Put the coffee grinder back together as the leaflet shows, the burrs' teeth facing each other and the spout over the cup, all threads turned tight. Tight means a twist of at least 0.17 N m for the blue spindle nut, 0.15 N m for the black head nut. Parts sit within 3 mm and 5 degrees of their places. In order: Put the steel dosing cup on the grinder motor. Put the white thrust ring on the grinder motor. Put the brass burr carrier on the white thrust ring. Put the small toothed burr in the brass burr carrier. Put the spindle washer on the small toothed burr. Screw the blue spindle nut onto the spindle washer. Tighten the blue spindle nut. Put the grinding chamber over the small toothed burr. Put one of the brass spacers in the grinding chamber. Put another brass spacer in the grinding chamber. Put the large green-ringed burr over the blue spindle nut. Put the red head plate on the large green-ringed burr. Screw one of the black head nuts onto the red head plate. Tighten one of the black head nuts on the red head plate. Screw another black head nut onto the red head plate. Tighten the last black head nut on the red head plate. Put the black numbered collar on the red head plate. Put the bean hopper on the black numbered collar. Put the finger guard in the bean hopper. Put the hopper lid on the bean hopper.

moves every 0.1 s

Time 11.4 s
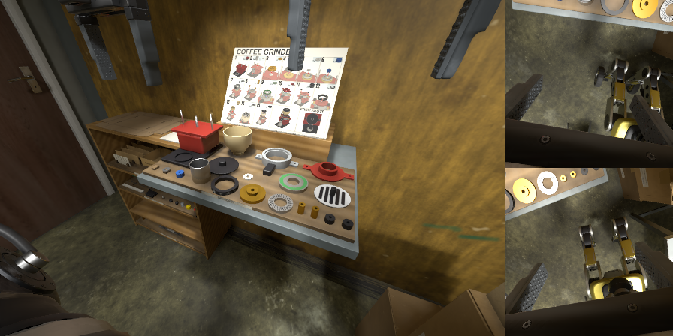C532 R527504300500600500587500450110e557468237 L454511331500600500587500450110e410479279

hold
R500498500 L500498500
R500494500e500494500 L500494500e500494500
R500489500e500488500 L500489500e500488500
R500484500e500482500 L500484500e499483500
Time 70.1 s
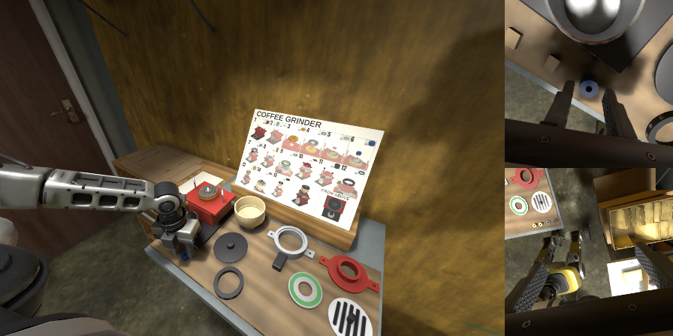C533 R590504247500600500586500449110e599483184 L447629331500600500599500483036e391539300

L500512500
L500507500
L500504500
L500502500
hold
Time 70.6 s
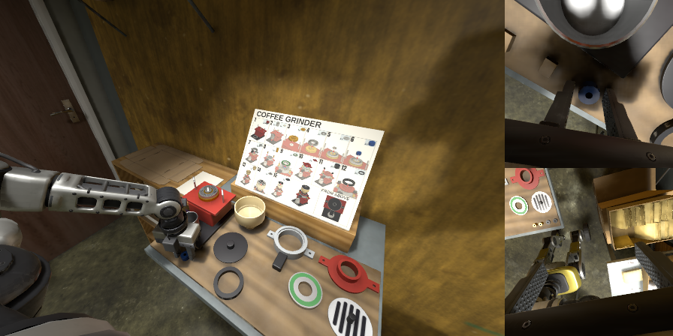C533 R590504247500600500586500449110e599483184 L447632331500600500599500483036e392541301

hold
L500500500500500500481
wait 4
L500500500500500500492
hold
hold
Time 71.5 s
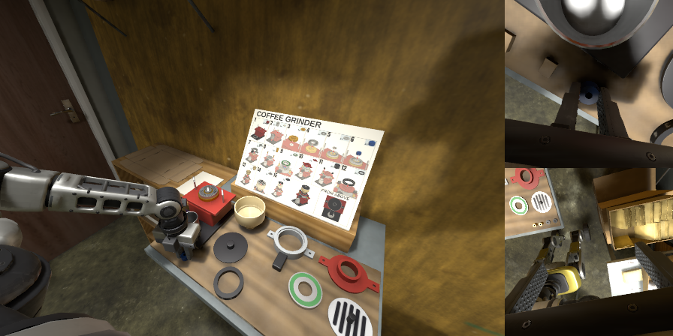C533 R590504247500600500586500449110e599483184 L447632331500600500599500483023e392541301

L501490501500488500500
L501479504500476500500
L502469509500471500500
L505464515500471500500
L507461522500471500500
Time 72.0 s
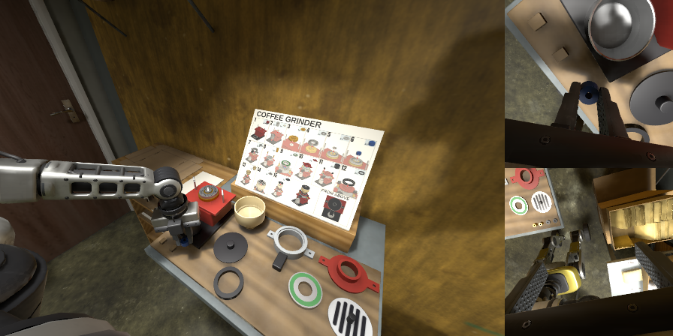C533 R590504247500600500586500449110e599483184 L448618336500600500596500528023e391538300

L508460527500471500500
L509461531500471500500
L510463534500472500500
L510466537500471500500e518501521
L511469539500471500500e521500522
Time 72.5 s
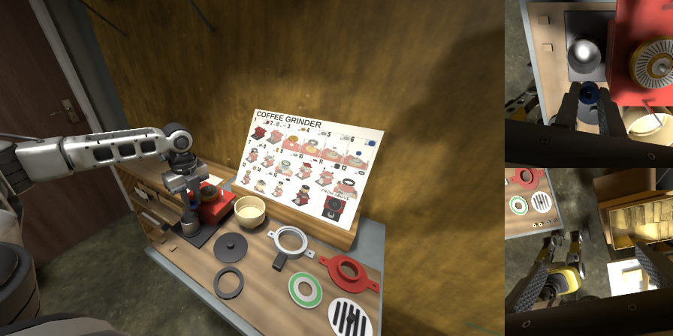C533 R590504247500600500586500449110e599483184 L453598354500600500567500574023e397539307

L512473541500471500500e525500524
L512481542500472500500
L511494539501472501500
L509506531501471501500
L505514519501471500500
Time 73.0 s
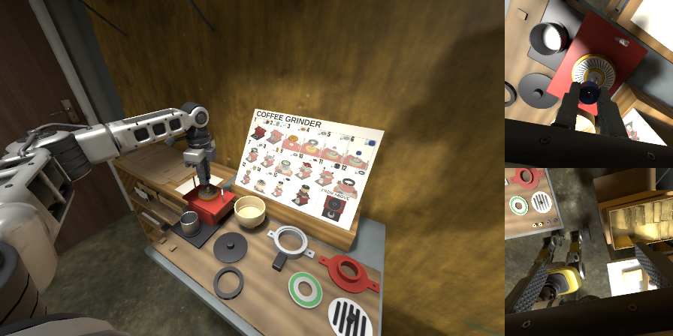C533 R590504247500600500586500449110e599483184 L459593373500600500519500598023e411540319

L502516508501473500500
L500511502501484500500
hold
L500501500500499500500
hold
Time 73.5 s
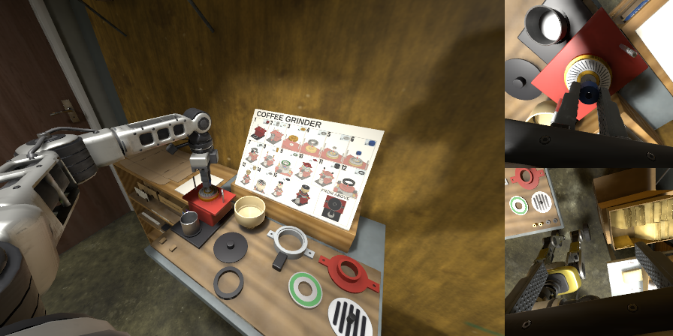C533 R590504247500600500586500449110e599483184 L459597375500600500499500600023e412542320

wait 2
L499501499
L499502499
L500503500
L500505500
L500506500
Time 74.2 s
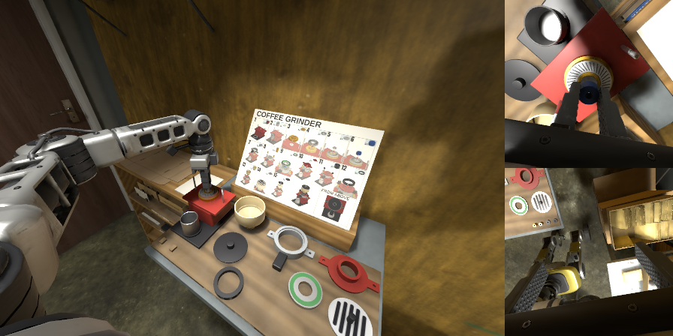C533 R591504247500600500586500449110e599483184 L459598374500600500499500600023e412542319

L500506500
L500505500
L500505500
L500505500
hold
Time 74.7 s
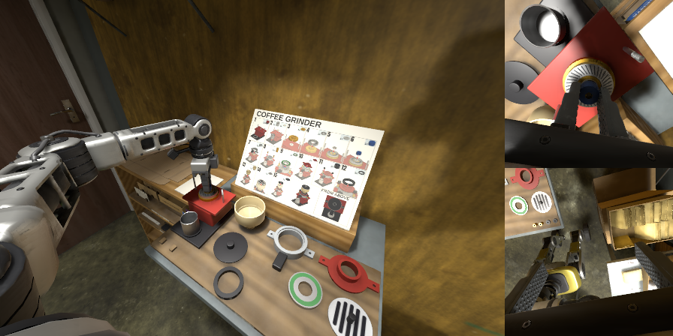C533 R590504246500600500586500449110e599483184 L459601374500600500499500600023e412543319

hold
L500502500500524500500
L500502500500549500500
L500502500500558500500e500498500
L500502500500559500500
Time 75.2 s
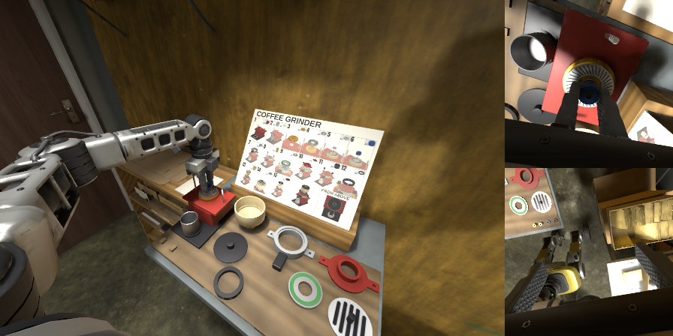C533 R590504247500600500586500449110e599483184 L459601374500600500552500585023e412543320

L500502500500559500500
L500502500500559500500
L500502500500559500500e500497501
L500502500500559500500
L500502500500559500500
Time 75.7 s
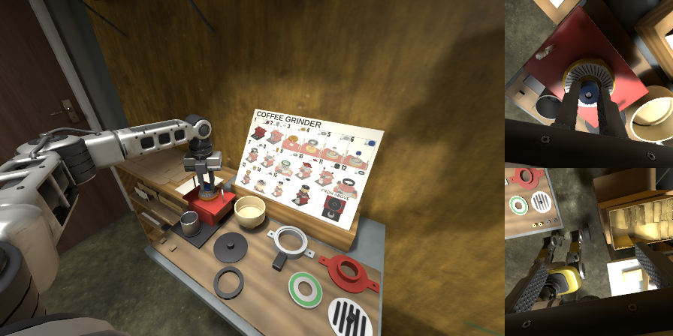C533 R591504247500600500586500449110e599483184 L459601375500600500600500492023e412542320

L500502500500558500500
L500502500500558500500
L500502500500559500500
L500502500500559500500e500498500
L500502500500559500500
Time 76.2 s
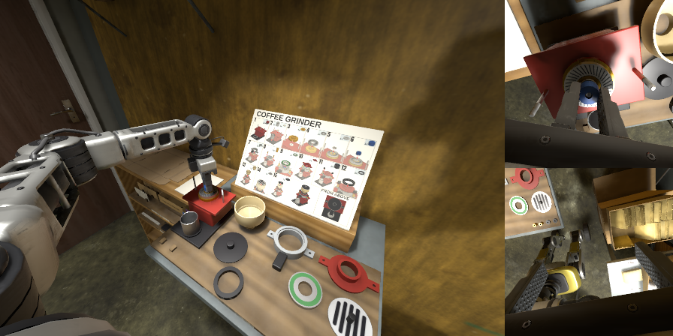C533 R590504247500600500586500449110e599483184 L459601374500600500540500408023e413542320

L499502500500559500500
L499502500500559500500
L499502500500559500500
L499502500500558500500e500496501
L499502500500558500500
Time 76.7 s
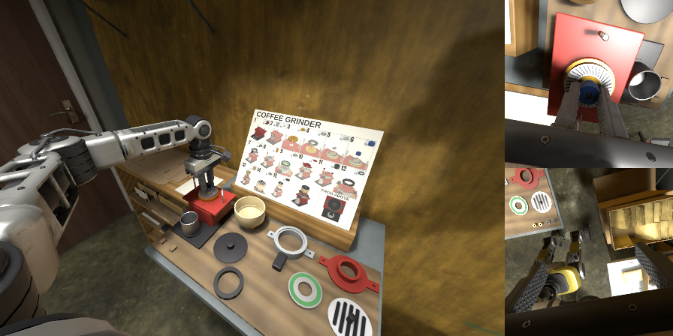C533 R590504247500600500586500449110e599484184 L459602374500600500437500423023e413542320

L499502500500559500500
L499502500500559500500
L500502500500558500500
L500502500500558500500
L500502500500555500500
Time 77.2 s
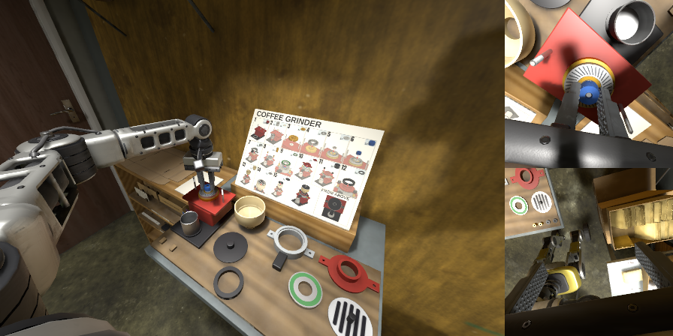C533 R590504247500600500586500449110e599483184 L459601374500600500402500520023e413541320

L500502500500535500500
hold
L500502500500502500500
hold
R500501501 L500500500
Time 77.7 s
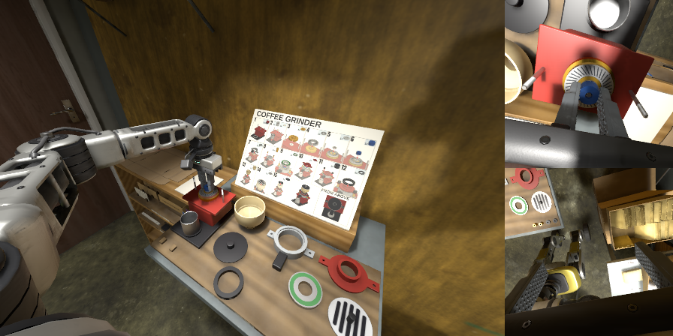C533 R590504247500600500586500449110e599483184 L459601374500600500413500549023e413542320

hold
R500500501
hold
L500500500500500500510
hold
hold
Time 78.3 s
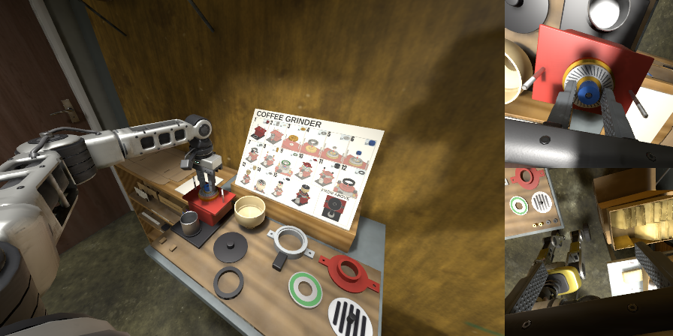C533 R590504247500600500586500449110e599483184 L459601374500600500413500549033e412542320

hold
L500500500500498500500
L500501500500481500500
L500501500500459500500
L500501500500447500500
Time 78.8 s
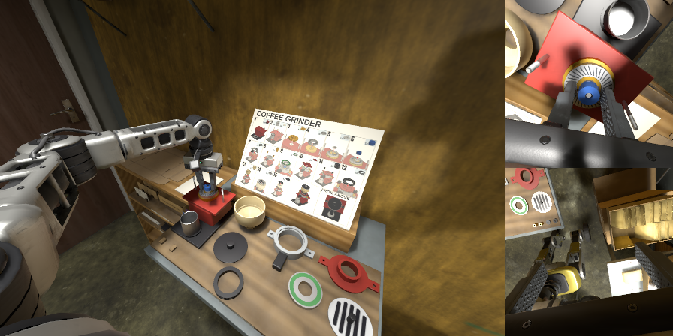C533 R590504247500600500586500449110e599483184 L459601374500600500401500511033e413542320

L500501500500444500500
L500500500500443500500
L500500500500443500500e499498499
L500500500500444500500
L500500500500444500500
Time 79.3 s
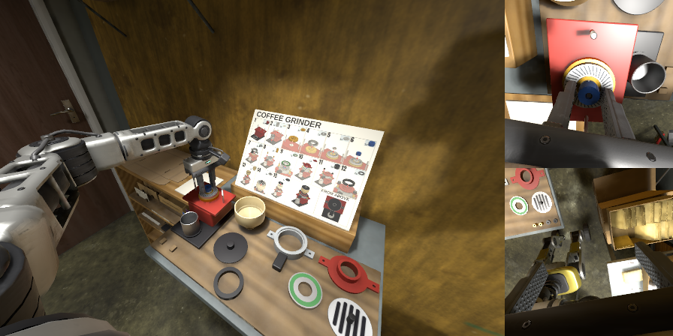C533 R590505247500600500586500449110e599483184 L459602374500600500441500419033e412543319

L500500500500443500500
L500500500500443500500
L500500500500444500500e501498502
L500500500499444500500
L500499500500443500500
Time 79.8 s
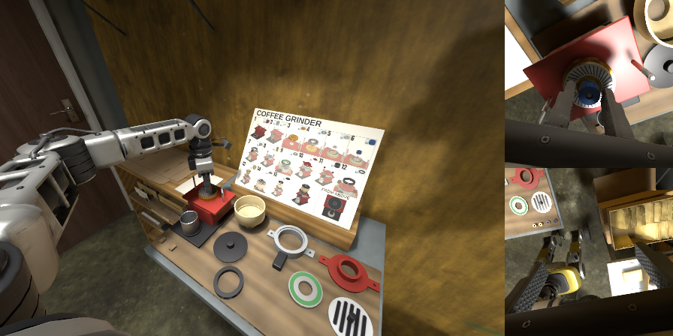C533 R591503247500600500586500449110e598483184 L459601374500600500542500409033e412542320

L500500500500443500500
L499501500500444500500
L500501500500444500500
L500500500500444500500
L500500500500443500500e500498500
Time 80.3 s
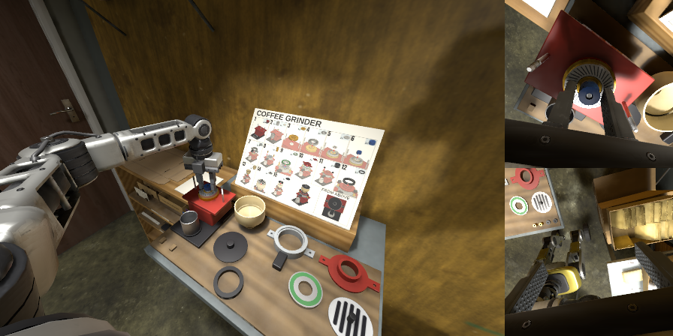C533 R590503247500600500586500449110e598483184 L459601374500600500600500492033e412543319

L500500500500443500500
L500500500500444500500
L500500500500444500500
L500500500500443500500
L500500500500443500500e499499499
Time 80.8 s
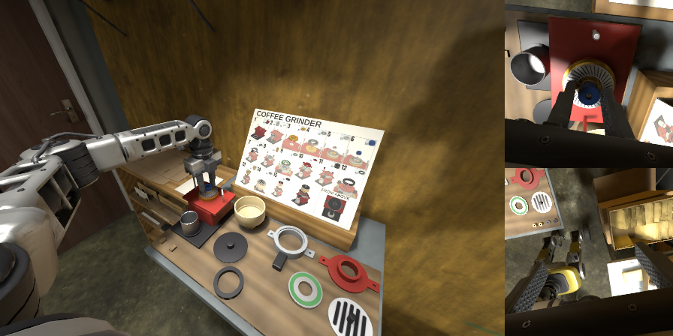C533 R590504247500600500586500449110e599483184 L459602374500600500556500583033e413544319

L500500500500444500500
L500500500501444500500
L500500500500445500500
L500500500500462500500
L500500500500485500485
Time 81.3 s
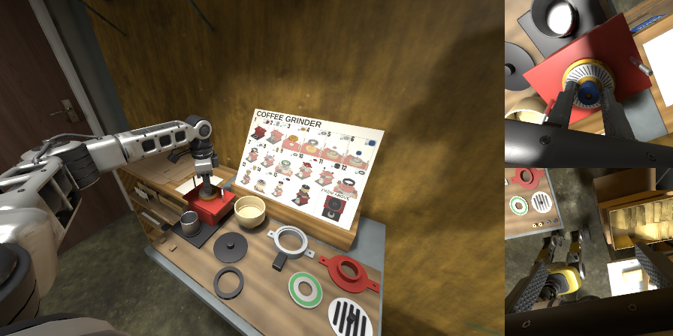C533 R590504247500600500586500449110e599483184 L459602374500600500474500596033e413545319

L500500500
L500500500500500500500
hold
hold
L500500500500500500492
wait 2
L500500500500524500500
L500500500500547500500e499496500
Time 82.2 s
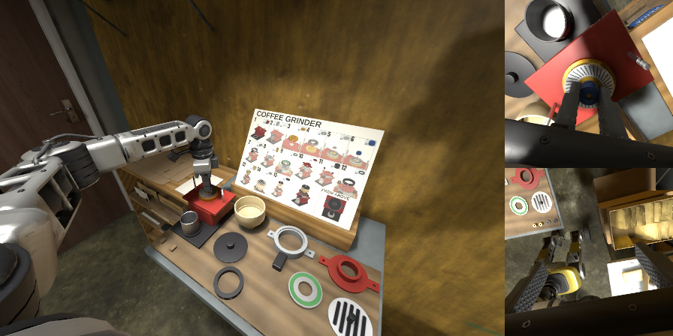C533 R590504247500600500586500449110e599483184 L459602374500600500497500600023e413545319

L500500500500556500500
L500500500500556500500
L500500500500556500500
L500500500500557500500
L500500500500557500500
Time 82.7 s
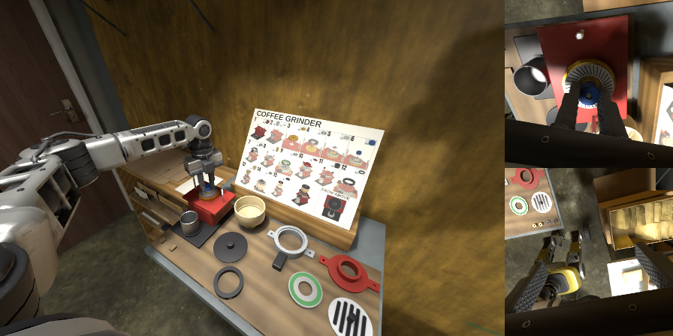C533 R590504247500600500586500449110e599483184 L459601374500600500585500552023e412544319

L500500500500556500500e500498500
L500500500500556500500
L500500500500557500500
L500500500500557500500
L500500500500556500500e500496501
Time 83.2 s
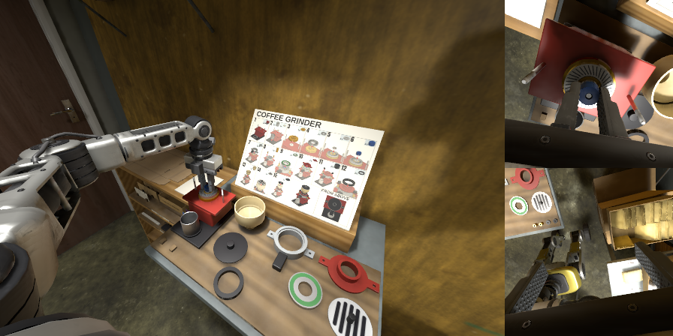C533 R590504247500600500586500449110e599483184 L459602374500600500587500452023e412544319

L500500500500556500500
L500500500500557500500
L500500500500557500500
L500500500500557500500
L500500500500556500500
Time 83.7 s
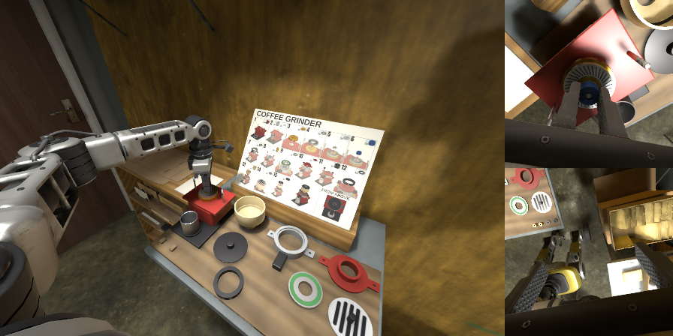C533 R590504247500600500586500449110e599483184 L459602374500600500501500400023e412543319

L500500500500556500500
L500500500500557500500e501497501
L500500500500557500500
L500500500500556500500
L500500500500556500500
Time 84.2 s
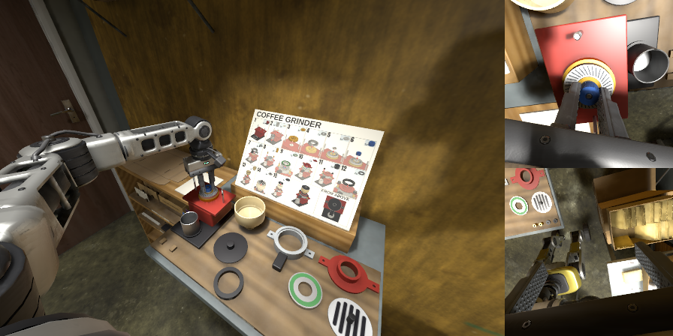C533 R590505247500600500586500449110e599483184 L459602374500600500413500450023e413543319

L500500500500557500500
L500500500500557500500
L500500500500556500500e500496501
L500500500500552500500
L500500500500533500500
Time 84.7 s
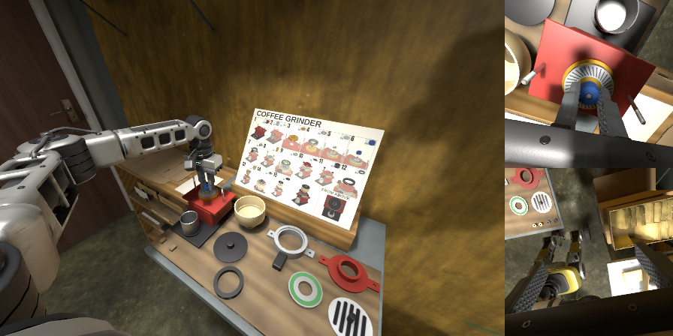C533 R591504247500600500586500449110e599483184 L459602374500600500411500545023e413542320

L500500500500512500500
hold
hold
L500500500500500500510
hold
hold
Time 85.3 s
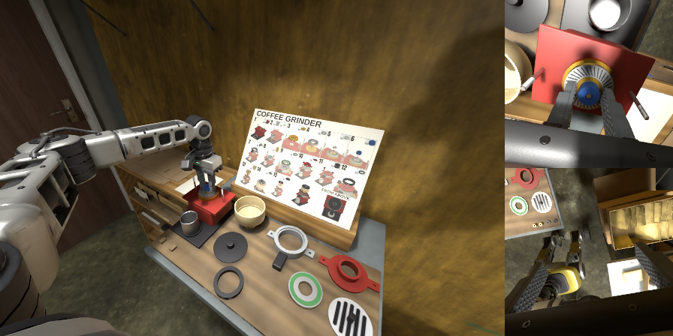C533 R590504247500600500586500449110e599483184 L459602374500600500413500549033e413542320

hold
L500500500500496500500
L500500500500477500500
L500500500500456500500
L500500500500446500500
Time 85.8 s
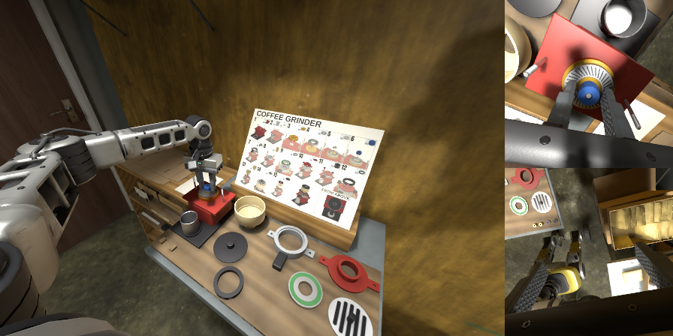C533 R590504247500600500586500449110e599483184 L459602374500600500402500517033e413542320

L500500500500444500500
L500500500500443501500e501497501
L500500500500443501500
L500500500500443500500
L500500500500444500500
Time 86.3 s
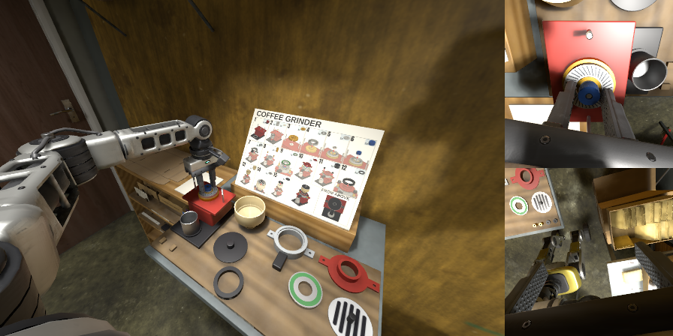C533 R590504247500600500586500449110e599483184 L459602374500600500437500423033e413542320

L499500500500444500500
L500500500500443500500
L500500500500443500500
L500500500500444500500e500499500
L500500500500444500500
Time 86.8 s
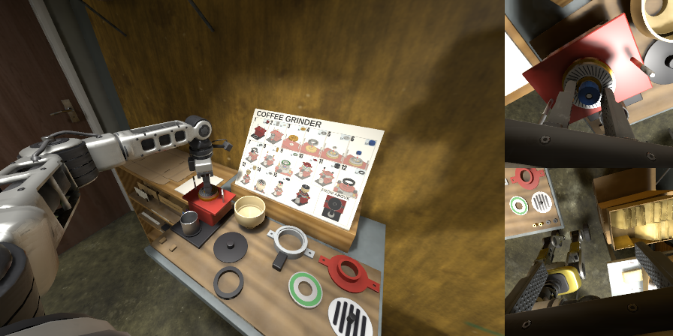C533 R590504247500600500586500449110e599483184 L459602374500600500536500407033e413543319

L500500500500444500500
L500500500500444500500
L500500500500443500500
L500500500500443500500e500497501
L500500500500444500500
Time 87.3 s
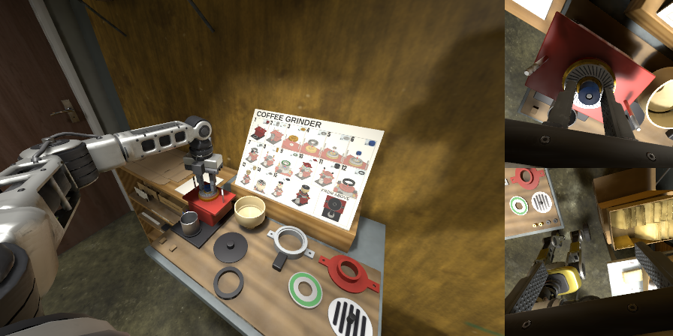C533 R590504247500600500586500449110e599484184 L459602374500600500599500486033e413543319

L500499500500444500500
L500500500500443500500
L500501500500443500500
L500500500500444500500
L500500500500444500500
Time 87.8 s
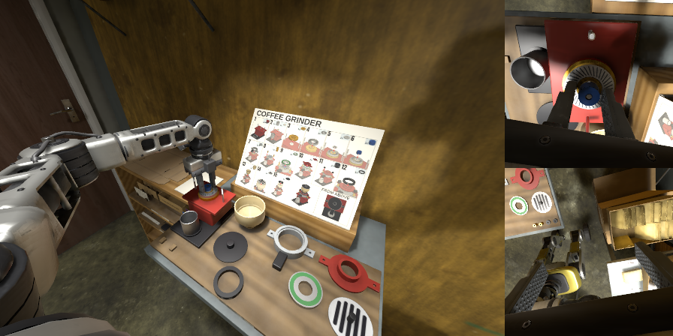C533 R590503247500600500586500449110e598483184 L459601374500600500561500579033e413544319

L500500500500443500500e500498500
L500500500500443500500
L500500500501447500500
L500500500500467500500
L500500500500488500485
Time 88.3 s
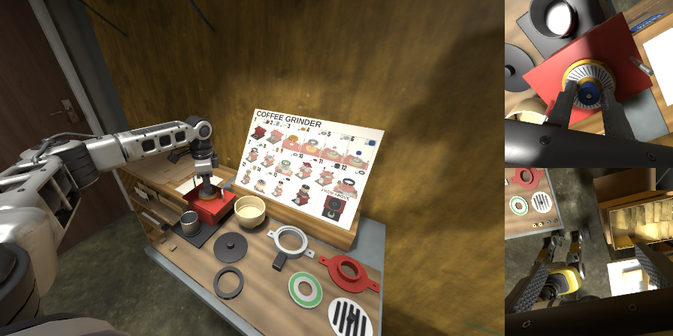C533 R590504247500600500586500449110e599483184 L459602374500600500474500597033e413544319

hold
hold
hold
L500500500500501500492
hold
hold
